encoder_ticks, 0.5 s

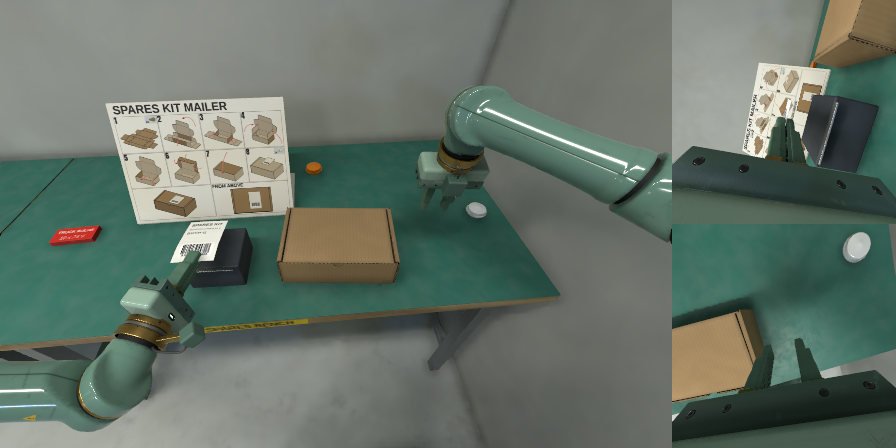R joints 85 36 -76 88 107 -109 86, 577 -203 961, 17 0 -99, -3 -100 0, 30. L joints 69 68 -119 130 -36 -86 58, 448 257 943, 98 -17 -1, -1 0 -100, 0. Torso joints 316. Base. Head 0 47. Camera 154 0 1351, 68 0 -73, 0 -100 0
3019,2459,1180,3044,3264,811,3027,30,2827,2822,690,3526,1638,1064,2706,0,316,0,0,2048,2049,2582

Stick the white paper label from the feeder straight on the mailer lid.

3020,2460,1180,3045,3265,810,3028,30,2827,2705,713,3512,1731,997,2664,0,315,0,0,2048,2049,2583
